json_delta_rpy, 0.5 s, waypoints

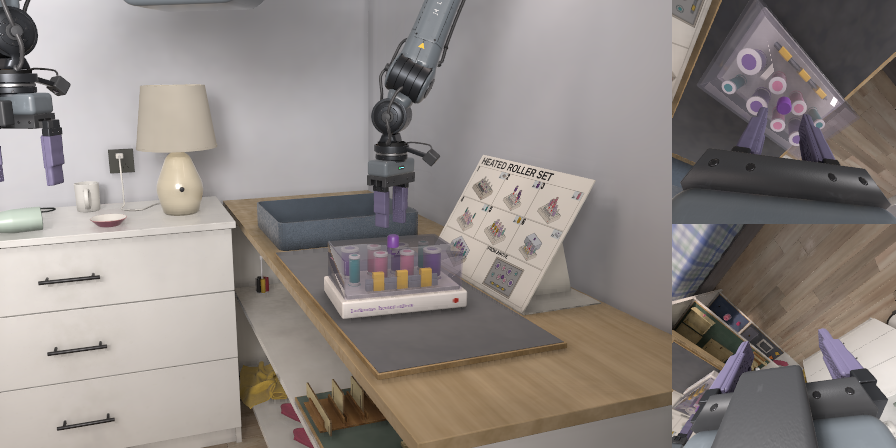R 532 -56 332, 0 0 -100, 0 -100 0, 94. L 107 449 186, 0 0 -100, 86 -52 0, 45. Base. Camera 1366 611 484, -95 -21 -24, -21 98 -1

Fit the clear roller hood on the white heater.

{"right": {"position": {"x": -0.1, "y": -0.1, "z": 0.0}}, "left": {"position": {"x": -11.8, "y": -51.6, "z": 36.4}, "rotation": {"roll": 0.1, "pitch": -0.1, "yaw": 0.0}, "grip": 1.00}}
